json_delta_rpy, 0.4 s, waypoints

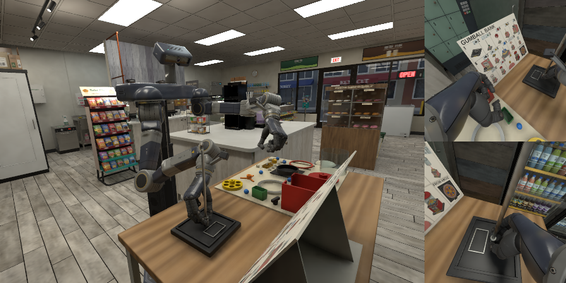R 470 -397 943, 40 -14 -91, -33 -94 0, 8, tips 16 34 124, 24 58 125, 6 58 125, -10 43 56, -22 42 51. L 584 -134 1103, -29 -30 -91, -76 65 3, 13, tips 17 -27 106, 18 -67 107, 6 -44 74, -10 -40 66, -21 -39 60. Base. Camera 770 -852 1314, -49 84 -22, 87 49 -4

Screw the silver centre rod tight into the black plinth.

{"right": {"position": {"x": -2.7, "y": 1.9, "z": 0.1}, "rotation": {"roll": -0.1, "pitch": 0.7, "yaw": 4.0}, "grip": 0.12, "thumb": {"thumb_x": 0.1, "thumb_y": -2.0, "thumb_z": 0.0}, "index": {"index_x": 0.5, "index_y": 2.4, "index_z": 0.1}, "middle": {"middle_x": 0.1, "middle_y": 2.3, "middle_z": 0.0}, "ring": {"ring_x": -0.1, "ring_y": 0.3, "ring_z": -0.2}, "little": {"little_x": 0.5, "little_y": -0.8, "little_z": 0.2}}, "left": {"position": {"x": -0.6, "y": 0.9, "z": 0.6}, "rotation": {"roll": 0.0, "pitch": -0.1, "yaw": 0.0}, "thumb": {"thumb_x": 0.6, "thumb_y": 0.8, "thumb_z": 0.7}, "index": {"index_x": 0.0, "index_y": 0.1, "index_z": -0.1}, "middle": {"middle_x": 0.0, "middle_y": -0.2, "middle_z": -0.3}, "ring": {"ring_x": -0.1, "ring_y": -0.4, "ring_z": -0.6}, "little": {"little_x": 0.2, "little_y": 0.0, "little_z": 0.0}}, "base": {"forward": 0.1, "left": 0.0, "turn_left": 0.0}}
